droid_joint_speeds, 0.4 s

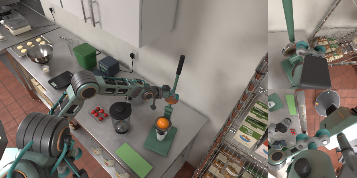R joints 168 8 57 67 -24 -108 108, 322 -4 705, -4 16 -99, -51 -85 -12, 40. L joints 144 13 -22 88 -10 12 6, 727 504 405, 88 25 -40, 33 -93 14, 40. Torso joints 789. Camera 485 -211 1181, 1 70 -71, 100 -2 0

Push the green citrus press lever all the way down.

[0.00, 0.00, 0.00, 0.00, 0.00, 0.00, 0.00, 0.00, -0.41, 0.14, 0.14, -0.66, 0.04, 0.24, 0.10, 0.00, 0.000]
